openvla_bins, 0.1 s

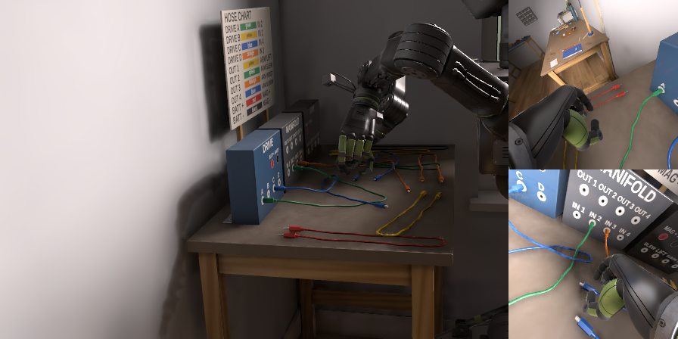R 288 20 1762, 0 100 9, -90 -4 43, 13, tips 17 27 106, 18 67 108, 6 43 74, -10 40 66, -21 39 60. L 207 -13 1424, -15 93 32, 30 -27 92, 9, tips 18 -30 107, 18 -64 108, 7 -43 74, -10 -40 66, -21 -39 59. Base. Camera 504, -7 -96 -26

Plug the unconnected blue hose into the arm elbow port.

128 131 129 128 128 128 36 128 128 128 128 128 128 128 128 128 128 128 128 128 128 128 128 128 128 128 128 128 24 128 128 128 128 128 128 128 128 128 128 128 128 128 128 128 128 128 128
